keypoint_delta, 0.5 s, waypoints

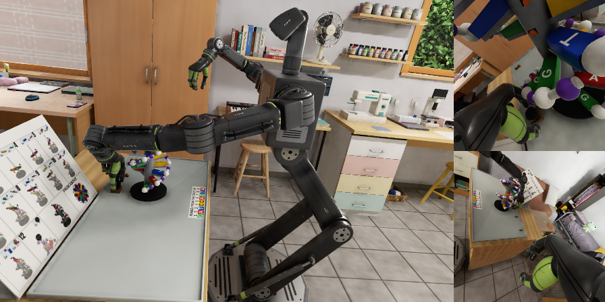R -109 239 1386, 0 100 0, -67 0 -74, 32, tips 15 23 124, 24 70 126, 6 70 125, -10 40 66, -21 39 60. L -323 505 867, 0 100 0, 4 0 -100, 44, tips 15 -17 124, 24 -76 126, 7 -76 125, -10 -40 66, -22 -40 59. Base. Camera 547, 4 37 93, 99 -11 0

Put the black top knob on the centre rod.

R500500500503500503497500497t500500500i500501500r500500500l500500500 L500500500499500516501500483t500494500i500511500m500510500r500500500l500500499 B500500500
